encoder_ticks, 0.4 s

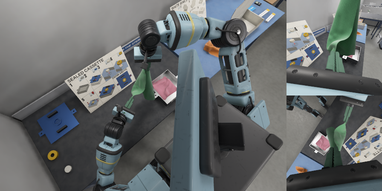R joints 140 18 -106 84 129 -93 99, 424 -69 472, 0 0 -100, 61 80 0, 2. L joints 32 35 -32 127 61 -48 -19, 418 43 261, 44 -85 -29, -90 -41 -14, 2. Torso joints 513. Base. Camera 114 231 1089, 31 -29 -91, -65 -76 2
3643,2250,839,3003,3518,987,3171,2,2411,2441,1679,3495,2742,1501,1829,2,513,0,0,2048

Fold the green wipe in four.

3592,2331,895,3117,3459,986,2851,0,2591,2494,1650,3530,2830,1243,1912,2,514,0,0,2048
